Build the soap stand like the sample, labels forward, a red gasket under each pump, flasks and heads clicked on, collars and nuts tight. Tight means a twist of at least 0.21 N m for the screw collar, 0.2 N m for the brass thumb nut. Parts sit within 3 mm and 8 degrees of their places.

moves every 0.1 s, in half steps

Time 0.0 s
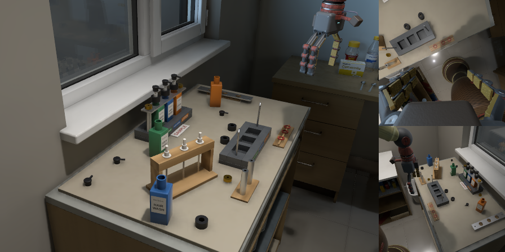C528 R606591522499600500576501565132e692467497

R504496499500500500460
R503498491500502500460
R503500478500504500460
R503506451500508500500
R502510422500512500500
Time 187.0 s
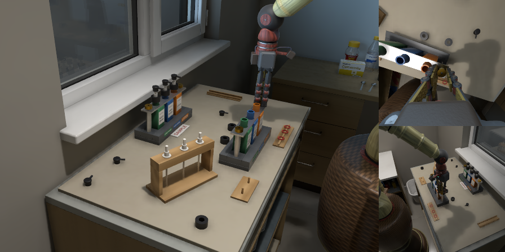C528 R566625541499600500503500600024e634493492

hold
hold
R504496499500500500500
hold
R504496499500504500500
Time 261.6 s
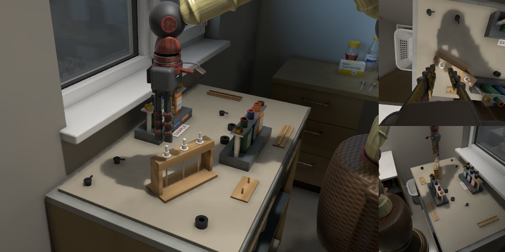C528 R489612456499600500529500596036e589510467

R503502501
hold
hold
hold
R504496499
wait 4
R504496501
hold
hold
hold
R504506501
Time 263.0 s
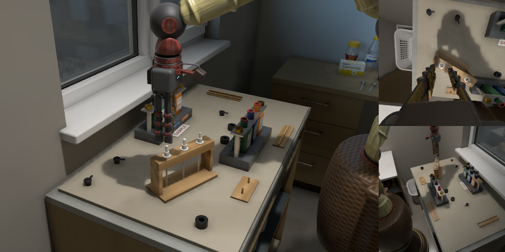C528 R489613456499600500529500596036e589510467

R504518501
R506534500
R504544499
R504546499
R502540499500500500470
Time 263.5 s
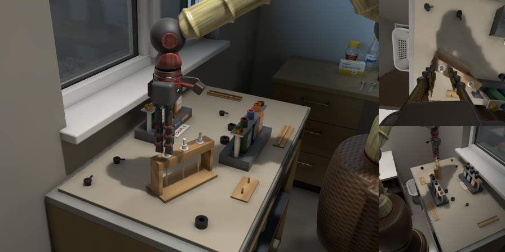C528 R489622456499600500529500596036e586512467

R504524499
R504512501
hold
R503498501
hold
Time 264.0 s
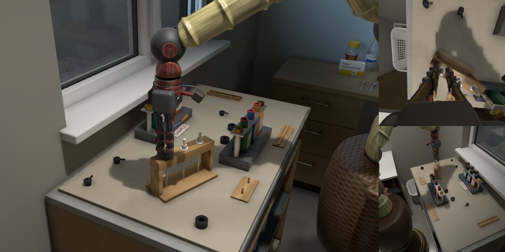C528 R489626456499600500529500596015e585514467

hold
hold
hold
R504484499
R504466499
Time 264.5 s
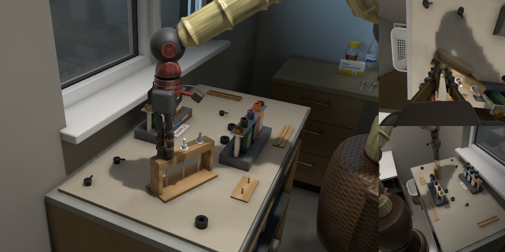C528 R489626456500600500529500596011e585514467

R502436499
R504414501
R504398501
R504394501
R505396503
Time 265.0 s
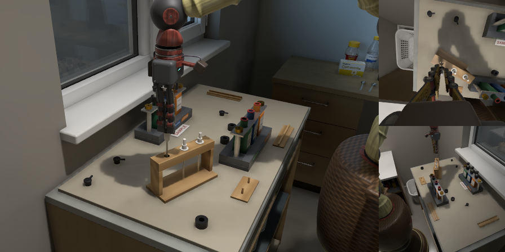C528 R489605456499600500529500596011e591508468

R511398507
R530408522
R552420538
R580448558
R597472571
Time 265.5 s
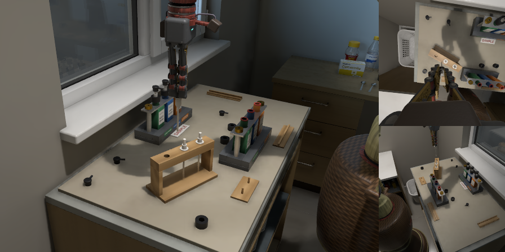C528 R499585464499600500528501596011e604499471

R603488578
R604492580
R603494578
R603496578
R603494578
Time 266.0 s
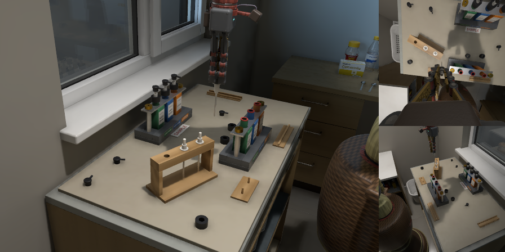C528 R525583484498600499529501596011e628490478

R603494578
R592494571
R578500559
R550518538
R528532520
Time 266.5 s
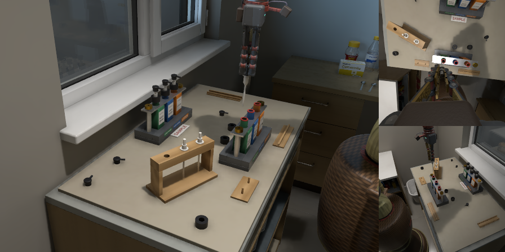C528 R546584500498600499529501596011e645487479

R511530507
R503516503
R504504501
hold
hold
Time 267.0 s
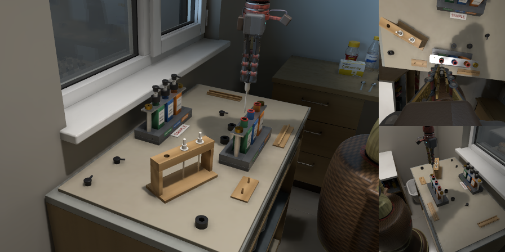C528 R547589501499600500529500596011e644487479

hold
hold
hold
hold
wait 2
R506508498
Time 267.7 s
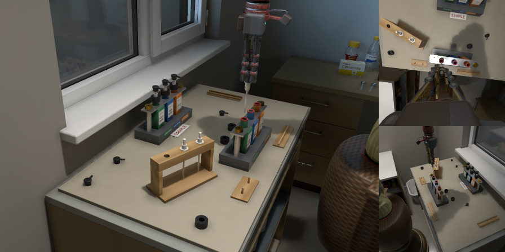C528 R547589501499600500529500596011e644487479

R505524496
R505544496
R503558497
R504568499500500500500
R504568499
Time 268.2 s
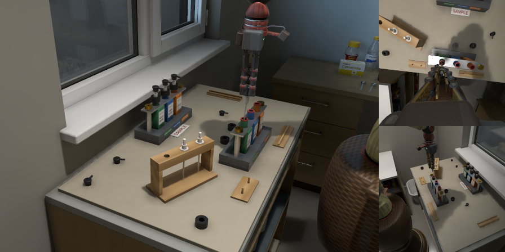C528 R547601500500600500529500596011e640488480

R504558499
R504548499
R504532499
R504522501
R504520501
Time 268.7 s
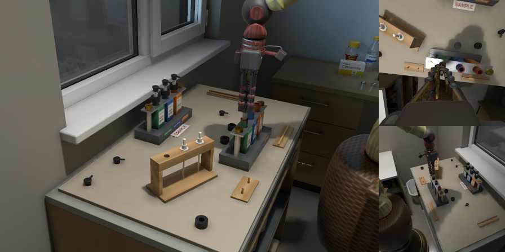C528 R547613500500600500529500596011e635490481

R504524501
R504524501
R504518501
hold
R502500499
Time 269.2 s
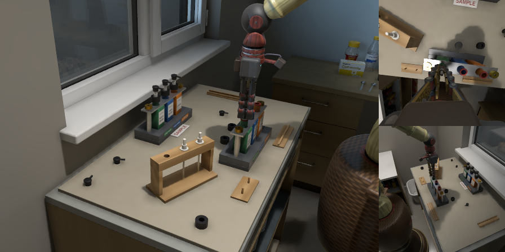C528 R547619500500600500529500596011e632491481

hold
hold
R504496499500500500515
hold
hold
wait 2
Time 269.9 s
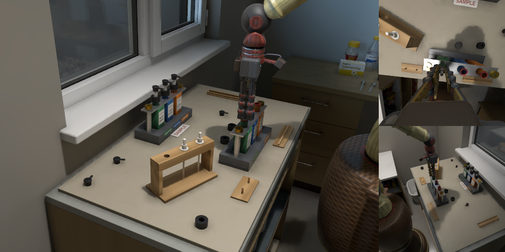C528 R547619500500600500529500596017e632491481

hold
hold
hold
hold
hold
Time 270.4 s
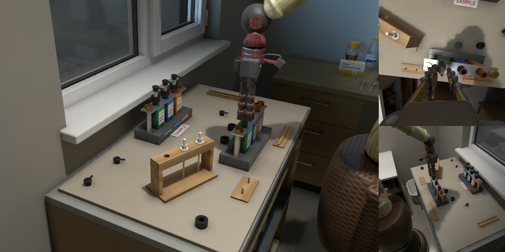C528 R547619500500600500529500596026e632491481

R503484501
R503466501
R502436499
R498412494500500500510
R479402482500498500500
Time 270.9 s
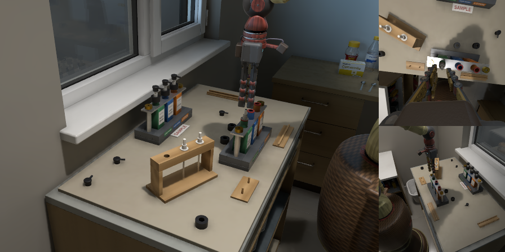C528 R547605499499600500529500596026e637489480

R456412468500494500500
R428444448500492500500
R409470433500490500500
R402492425499490498500
R399496423498490501500
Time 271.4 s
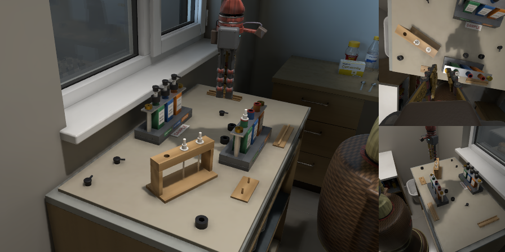C528 R526595485501600501521499598027e626491478

R404500424499488503500
R404502424499488503500
R412522430499490503500
R424544441499492503500
R450564462499494503500
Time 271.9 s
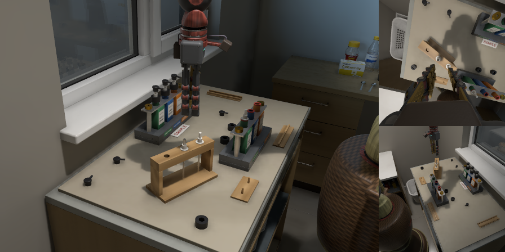C528 R504600469501600500513499599036e604499473

R474568479
R493554492
R501534497
R502516499
R504510501
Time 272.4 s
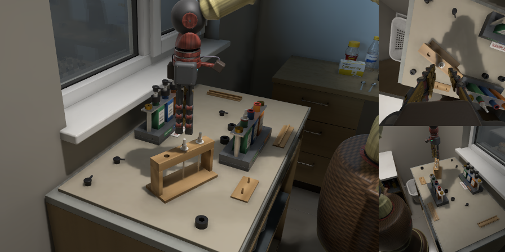C528 R500612466499600500512500599036e598504472

hold
hold
R502498499
hold
hold
hold
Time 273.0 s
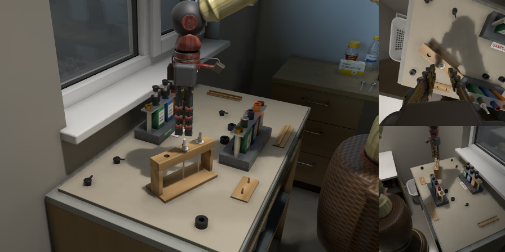C528 R500613466499600500512500599036e598504472

R504506501
R504520499
R504536499
R504544499
R504546501
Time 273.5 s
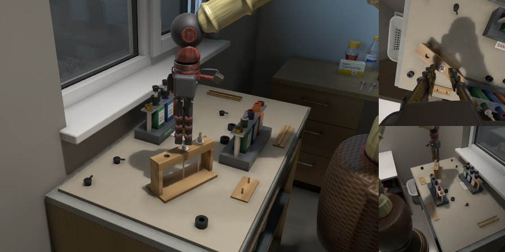C528 R500621466500600500512500599036e596506471

R504540501500500500471
R502526499
R502512499
hold
hold
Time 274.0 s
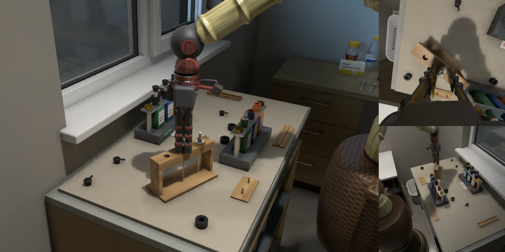C528 R500627466500600500512500599025e593508471

hold
hold
hold
hold
R504482499
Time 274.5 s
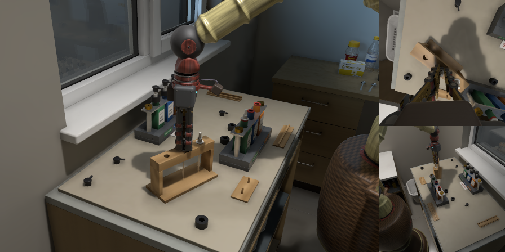C528 R500627466500600500512500599011e593508471

R504464499
R504436499
R504414501
R503400501
R503396501
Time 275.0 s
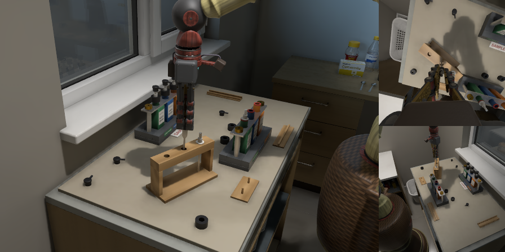C528 R501611466499600500512500599011e599503472

R505396503
R511400507
R529410524
R548422543
R572446567
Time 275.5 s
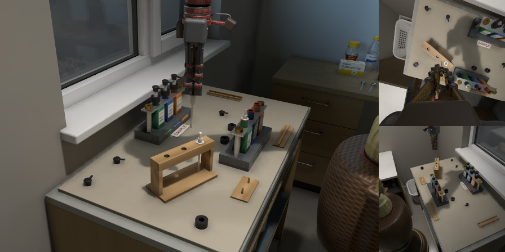C528 R507586472499600500512501599011e609496474

R589470580
R597488586
R597494586
R596496587
R596496587
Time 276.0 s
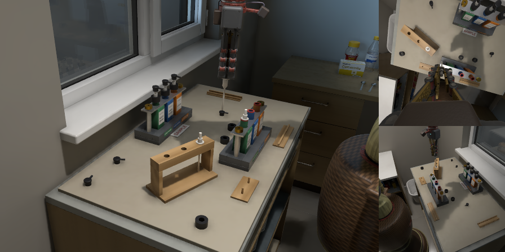C528 R531584494499600499512501599011e631489479

R598496588
R597494586
R587496579
R572500565501500497500
R548518543
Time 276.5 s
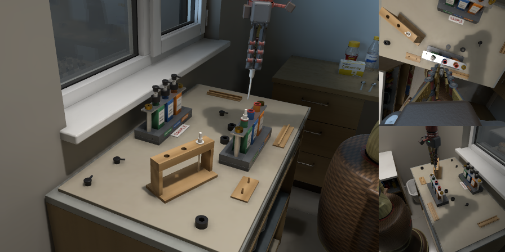C528 R553584513499600499512501599011e647487479

R526532523
R511530509
R505518503
hold
hold
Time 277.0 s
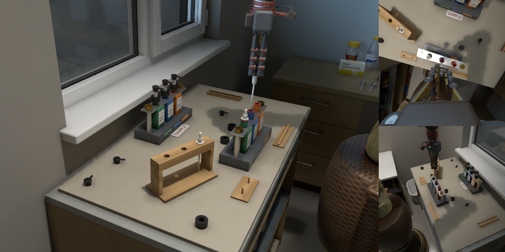C528 R554589515500600500512500599011e647487480

hold
hold
hold
hold
hold
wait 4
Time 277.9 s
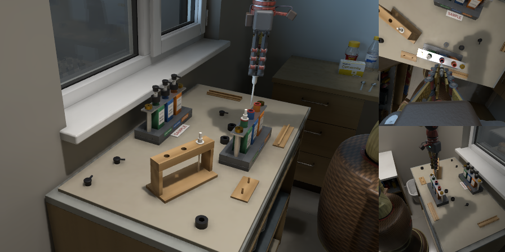C528 R554589515500600500512500599011e647487480

R504510501499500498500
R504524501
R503544501497500499500
R503558501497500499500
R504568501
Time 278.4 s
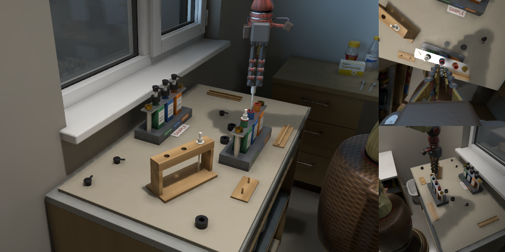C528 R554600515502600498512502599011e643488482

R504568499
R504558499
R504546499
R504532501
R504522499
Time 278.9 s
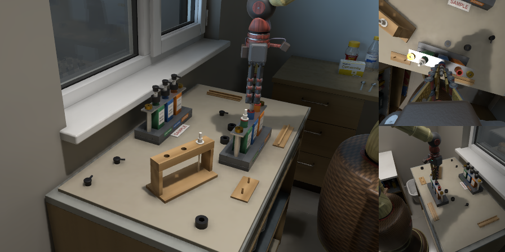C528 R554613516502600498512501599011e637490484

R504522499
R504526499
R504524499
R504516499
R504506499
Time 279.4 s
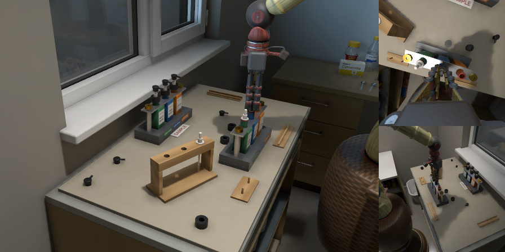C528 R554619515502600498512501599011e634491485

hold
hold
R502496499500500500515
hold
hold
hold
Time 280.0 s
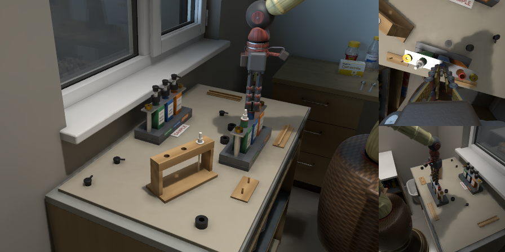C528 R554619515502600498512501599013e634492485

hold
hold
hold
hold
R504484501
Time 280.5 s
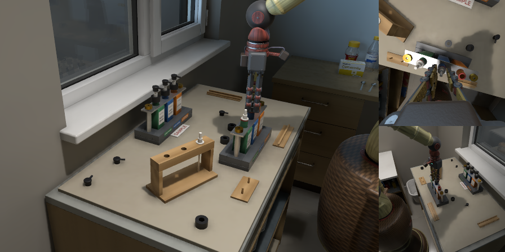C528 R554619515502600498512501599026e634492485

R504468501
R502444499
R496430493500500500510
R478438478
R457458457501500502500
